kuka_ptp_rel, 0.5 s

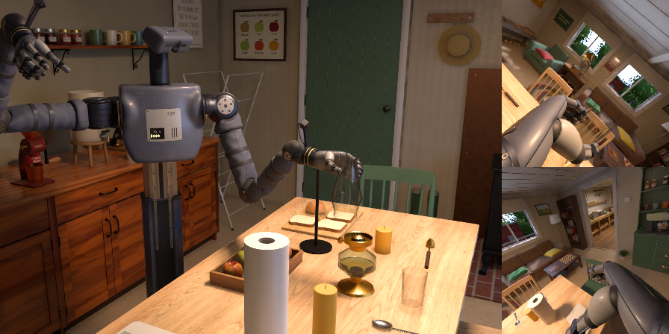R joints 88 66 -28 104 87 -89 74, 496 -311 691, 33 69 -64, 92 -38 6, 96, tips 15 -12 123, 21 106 124, 4 106 125, -13 107 122, -28 104 102. L joints 16 13 20 114 -14 -54 101, 601 478 394, 98 -3 -17, -3 -100 0, 46, tips 15 -12 124, 21 -73 125, 4 -73 125, -13 -77 121, -27 -78 109. Torso joints 789. Camera 1838 -198 746, -93 28 -24, 29 96 0

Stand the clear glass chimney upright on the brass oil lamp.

R: PTP_REL {A1 -0.04, A2 0.08, A3 0.05, A4 -0.20, A5 0.08, A6 0.03, A7 -0.20}
L: PTP_REL {A1 -2.67, A2 0.64, A3 4.05, A4 -7.11, A5 -1.00, A6 8.69, A7 2.67}
L: GRIP(30.6)
